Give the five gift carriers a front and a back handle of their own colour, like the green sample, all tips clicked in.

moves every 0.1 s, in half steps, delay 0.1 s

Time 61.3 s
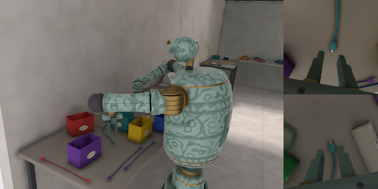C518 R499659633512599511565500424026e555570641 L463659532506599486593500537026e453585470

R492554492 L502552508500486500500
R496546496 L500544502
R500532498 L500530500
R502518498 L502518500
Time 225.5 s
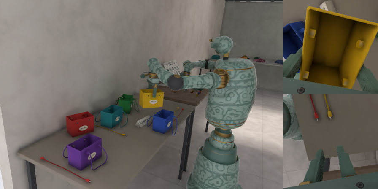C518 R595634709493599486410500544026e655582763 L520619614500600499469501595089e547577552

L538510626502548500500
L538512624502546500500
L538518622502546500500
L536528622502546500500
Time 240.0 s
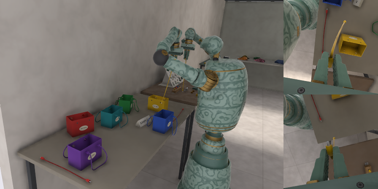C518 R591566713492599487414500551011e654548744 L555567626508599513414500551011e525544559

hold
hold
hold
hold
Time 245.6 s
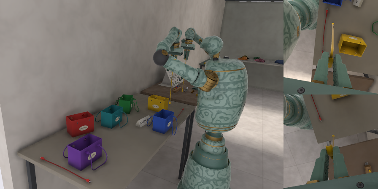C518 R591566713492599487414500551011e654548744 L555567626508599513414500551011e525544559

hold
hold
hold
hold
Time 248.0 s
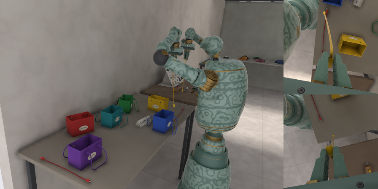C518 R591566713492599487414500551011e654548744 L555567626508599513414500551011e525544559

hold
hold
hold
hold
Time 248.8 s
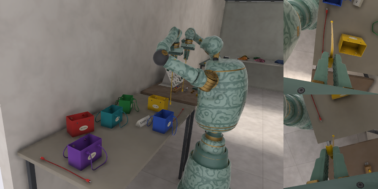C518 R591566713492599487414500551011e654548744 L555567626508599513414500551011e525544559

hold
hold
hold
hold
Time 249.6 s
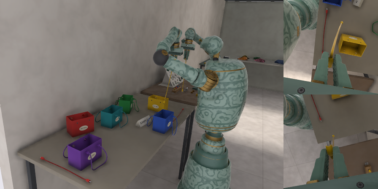C518 R591566713492599487414500551011e654548744 L555567626508599513414500551011e525544559

hold
hold
hold
hold
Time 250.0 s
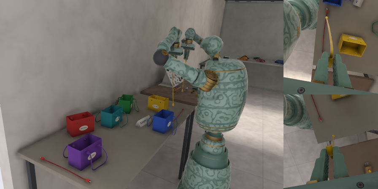C518 R591566713492599487414500551011e654548744 L555567626508599513414500551011e525544559

hold
hold
hold
hold
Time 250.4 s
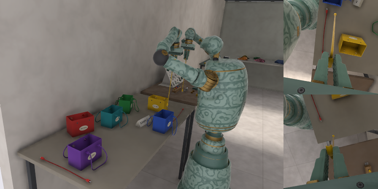C518 R591566713492599487414500551011e654548744 L555567626508599513414500551011e525544559

hold
hold
hold
hold
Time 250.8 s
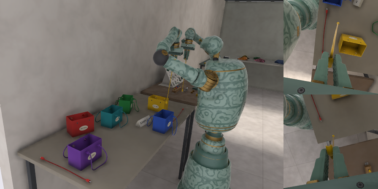C518 R591566713492599487414500551011e654548744 L555567626508599513414500551011e525544559

hold
hold
hold
hold
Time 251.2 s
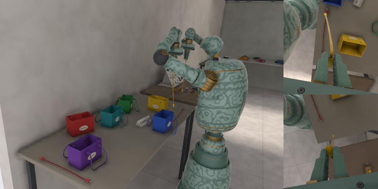C518 R591566713492599487414500551011e654548744 L555567626508599513414500551011e525544559

hold
hold
hold
hold
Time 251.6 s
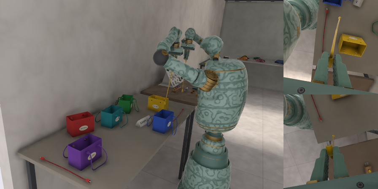C518 R591566713492599487414500551011e654548744 L555567626508599513414500551011e525544559

hold
hold
hold
hold
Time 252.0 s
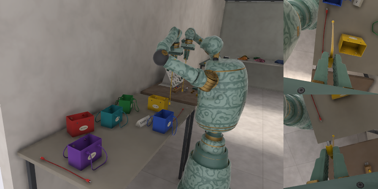C518 R591566713492599487414500551011e654548744 L555567626508599513414500551011e525544559

hold
hold
hold
hold
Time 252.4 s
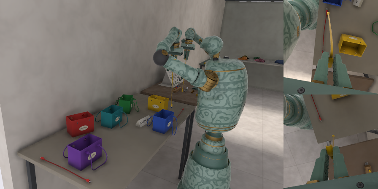C518 R591566713492599487414500551011e654548744 L555567626508599513414500551011e525544559

hold
hold
hold
hold
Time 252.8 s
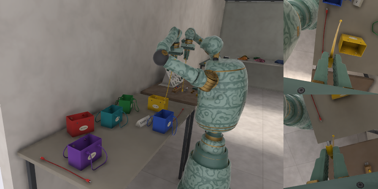C518 R591566713492599487414500551011e654548744 L555567626508599513414500551011e525544559

hold
hold
hold
hold
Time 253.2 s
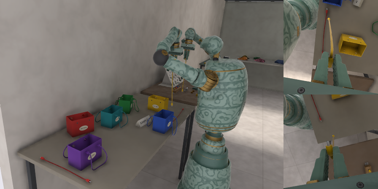C518 R591566713492599487414500551011e654548744 L555567626508599513414500551011e525544559

hold
hold
hold
hold
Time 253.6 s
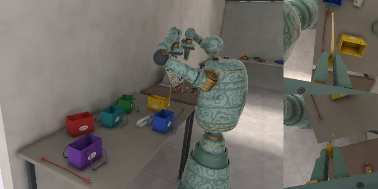C518 R591566713492599487414500551011e654548744 L555567626508599513414500551011e525544559

hold
hold
hold
hold
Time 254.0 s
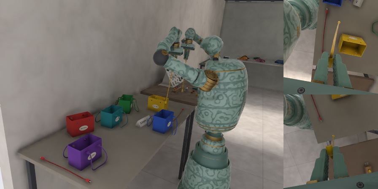C518 R591566713492599487414500551011e654548744 L555567626508599513414500551011e525544559

hold
hold
hold
hold
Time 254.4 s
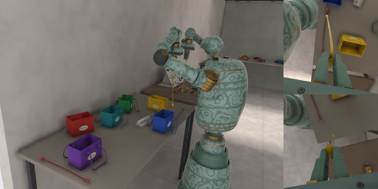C518 R591566713492599487414500551011e654548744 L555567626508599513414500551011e525544559

hold
hold
R500514500 L502514500502500500500
R500532502500498500500 L504532500502500498500
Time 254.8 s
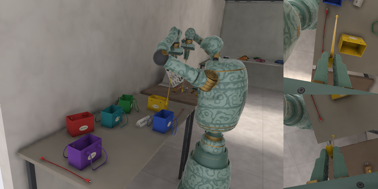C518 R591567713492599487414499551011e654548744 L555567626508599514414500551011e525544559

R494558504 L504558504504498496500
R486578503500498500500 L499580512506498496500
R468586496 L481588525506498498500
R447588489498498502500 L464588538504498498500
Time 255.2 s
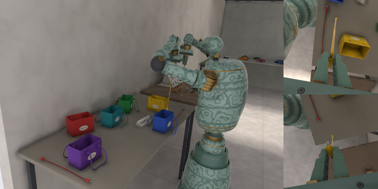C518 R589580714492599487413500550011e655554746 L555581628510598517413500550011e522554558

R429586481 L448588551
R417584478e432514497 L439586559
R413584476e424518492 L433584561e495520516
R413584478 L433584561e496538536
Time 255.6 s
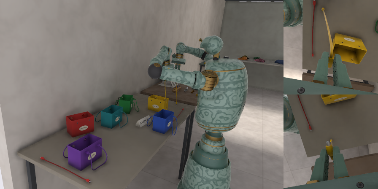C518 R572599710493599486413500549011e643560747 L543600640512598518413501550011e519565562

R413586484 L433586559
R416590492 L433592555
R420592494 L432592551
R420592494 L434592551
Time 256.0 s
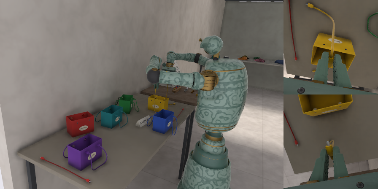C518 R554619707493599486413501549011e626567744 L529619653512598518413501549011e519574570

R420592496 L434592551
R422592496 L436590549500500504500
R434586495 L446586541
R450576496 L457576532
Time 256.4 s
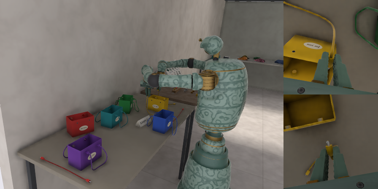C518 R537639706493599486413501549011e611578737 L515639664511598518413501550011e521584582

R472556499 L475556519
R490534500 L490534506
R498516500 L498516500
hold
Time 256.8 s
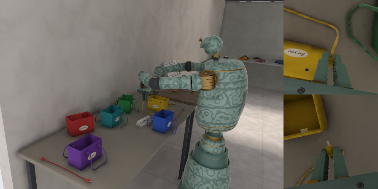C518 R531650706492599486413500549011e605585732 L510650668511598518413500549011e523590588

hold
hold
hold
hold
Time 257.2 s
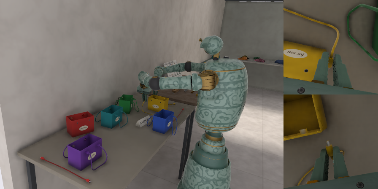C518 R531650706492599487413499549011e605585732 L510650668510598518413500549011e523591588

hold
hold
hold
hold
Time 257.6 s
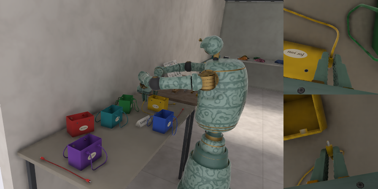C518 R531650706492599487413499549011e605585732 L510650668510598518413500549011e523591588

hold
R508502496 L510502498
R517502489 L522500493
R529500481498500500500 L537500486
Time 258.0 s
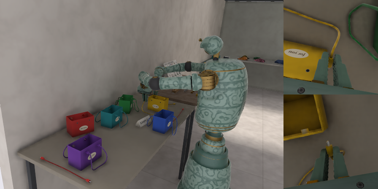C518 R532650705492599487413499549011e605585732 L512650668510598518413500549011e523591588

R535500474 L547500484
R527500477 L540502490
R513502481 L528502499
R503502486 L516502503
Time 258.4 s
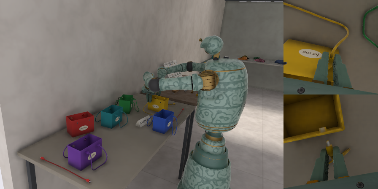C518 R538650700491599486413499549011e609585735 L520650665510598518413500549011e522592583

R498502490 L508502506
R498500494 L502500506
L500500502
hold
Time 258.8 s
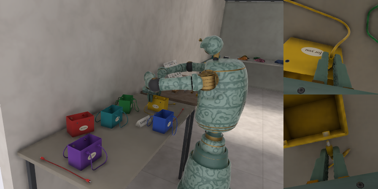C518 R538650698492599486413500549011e608586734 L521650666510598518413500549011e522592584

hold
hold
hold
hold
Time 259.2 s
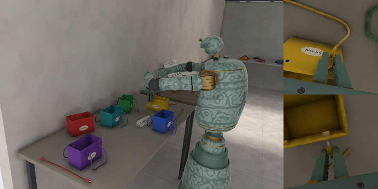C518 R538650698492599486413500549011e608586734 L521650666510598518413500549011e522592584

R500502498500502498500 L502502500
R498502496 L502502502
R498502492 L502502504
R498502492 L504502506
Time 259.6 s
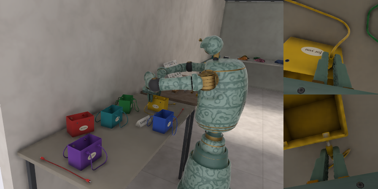C518 R538650698493599486413501550011e607586734 L522650666510598518413500549011e523592584

R496500490 L506500510
R493498486498500502500 L509498512502500500500
R491498482494500504500 L511498517506500498500
R489500479492500504500 L513500521508500496500
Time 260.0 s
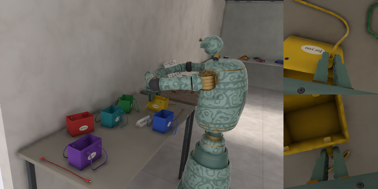C518 R536650696492599486414501550011e606586733 L522650668510598518413500549011e523592586

R491500480 L513500517
hold
L513498511506502498500
hold
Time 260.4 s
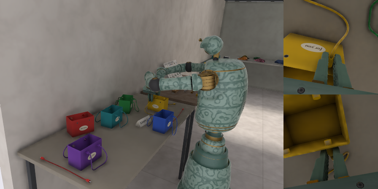C518 R536650696492598485414501551011e606586733 L522650669511598519412500548011e523592587

R495498484494498504500
hold
hold
hold
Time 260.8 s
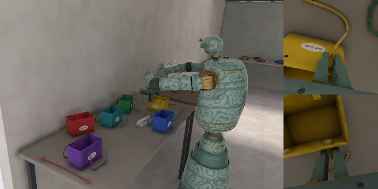C518 R536650696491598484414501550011e606586733 L523650669511597520412500548011e523592586

hold
hold
hold
hold
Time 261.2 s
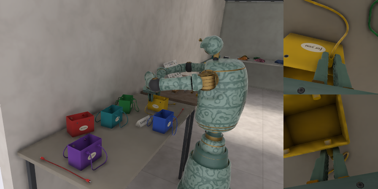C518 R536650695491598484414501550011e606586733 L523650669511597520412500548011e523592586

R497500488498498502500 L508500508504502498500
R500502492500498500500 L506500504500502500500
R502502498502498500500 L504502500
R504502502502500500500 L502502496498500502500
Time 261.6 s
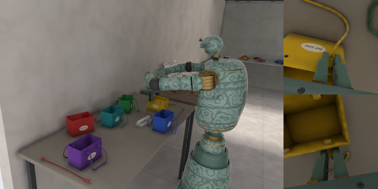C518 R536650695492599485413501550011e606586733 L523650669511598519413500549011e523592586

R504502504 L500502494
hold
hold
R502502504502500498515 L498502496498500500515
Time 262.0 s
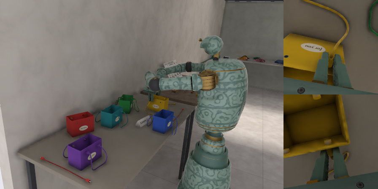C518 R536650695492599485413500550011e606586733 L523650669510598519413500549011e523592586

hold
hold
hold
R500494500 L500496500
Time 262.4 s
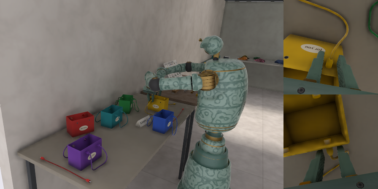C518 R536650696493599486413501550026e606586733 L523650668510598518413500549026e523592586

R500482500 L500488500
R502474500500496500500 L502480498500502500500
R506472500500488500500 L502474498500506500500
R514476505500470500500 L506474494500516500500
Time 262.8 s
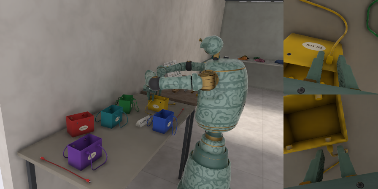C518 R536646696493599486412501548026e606584733 L523646668510598518413500550026e523590586

R531484515500448500500 L513480483500528500500
R545496520500432500500 L523492471498542500500
R555506523500420500500 L530502459498558500500
R559514525500414500500 L536512450498568502500
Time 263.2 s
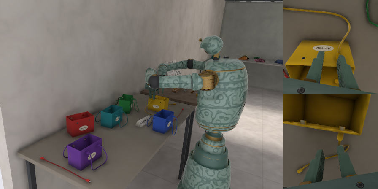C518 R544643699499599484400500506026e609580736 L526643664514598514430500571026e522586584

R557516525498412500500 L537518446498570502500
R559520525498412500500 L537522446498572500500
R559522525500412500500 L538524448500572500500
R557524525500410500500 L538526448500574500500
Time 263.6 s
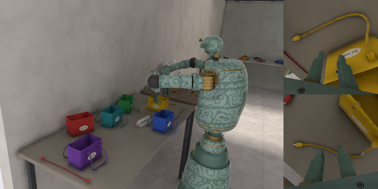C518 R557647705509599487418500442026e616577740 L534647652518598504477500597026e520585578

R557524525500410500500 L538526448498574502500
R557524525500412500500e527480513 L536526448498572502500
R557524525500412500500 L536526450500570500500
R553522523500416500500 L532524456500564500500
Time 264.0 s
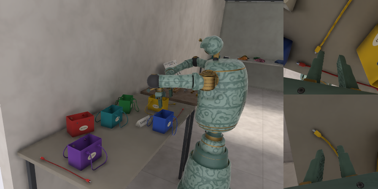C518 R570652711515599496473500404026e622574743 L542652640516599494533500594026e519583574

R547520520500426500500 L526520463500554502500
R537516516500444500500 L521514473500540500500
R523510511500464500500 L513510483500524500500
R512506505500480498500 L506506490500512500500
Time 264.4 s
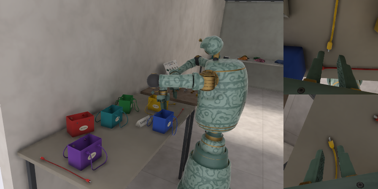C518 R579656715515599504523500403026e628572745 L548656633512599490565500576026e519582572

L502504496500506500500
hold
R500502498
hold
R500508498 L500506500500496500500
